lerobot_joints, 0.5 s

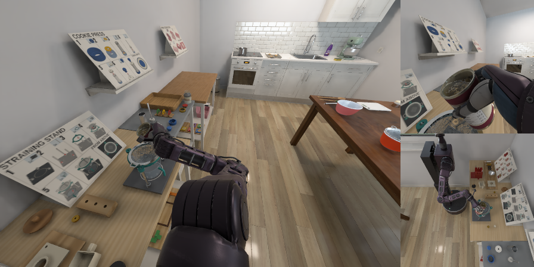R joints -22 43 31 128 -5 -67 102, 405 -495 1075, 78 -19 -60, 6 -93 36, 69, tips 11 -1 105, 17 82 106, 2 80 105, -11 80 102, -23 77 91. Torso joints 743. Base. Head -77 40. Camera 69 -87 1474, 17 -74 -65, -98 -22 0
{"j1.pos": -22.3, "j2.pos": 43.2, "j3.pos": 31.2, "j4.pos": 128.3, "j5.pos": -5.1, "j6.pos": -67.3, "j7.pos": 101.6, "grip.pos": 86, "thumb_x.pos": 11.4, "thumb_y.pos": -0.7, "thumb_z.pos": 105.3, "index_x.pos": 17.1, "index_y.pos": 82.0, "index_z.pos": 106.1, "middle_x.pos": 2.5, "middle_y.pos": 79.7, "middle_z.pos": 105.2, "ring_x.pos": -11.1, "ring_y.pos": 79.6, "ring_z.pos": 102.2, "little_x.pos": -22.7, "little_y.pos": 76.8, "little_z.pos": 91.1, "t1.pos": 743.0, "forward.pos": 0.0, "left.pos": 0.0, "turn_left.pos": 0.0, "pan.pos": -77.3, "tilt.pos": 40.1}

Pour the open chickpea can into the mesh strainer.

{"j1.pos": -25.3, "j2.pos": 46.8, "j3.pos": 25.9, "j4.pos": 127.0, "j5.pos": -15.0, "j6.pos": -69.5, "j7.pos": 95.7, "grip.pos": 67, "thumb_x.pos": 13.2, "thumb_y.pos": 25.7, "thumb_z.pos": 105.3, "index_x.pos": 17.2, "index_y.pos": 69.4, "index_z.pos": 108.1, "middle_x.pos": 3.0, "middle_y.pos": 69.9, "middle_z.pos": 104.5, "ring_x.pos": -10.8, "ring_y.pos": 76.2, "ring_z.pos": 102.5, "little_x.pos": -22.7, "little_y.pos": 76.7, "little_z.pos": 91.3, "t1.pos": 743.7, "forward.pos": 0.1, "left.pos": 0.0, "turn_left.pos": 0.0, "pan.pos": -77.3, "tilt.pos": 40.2}
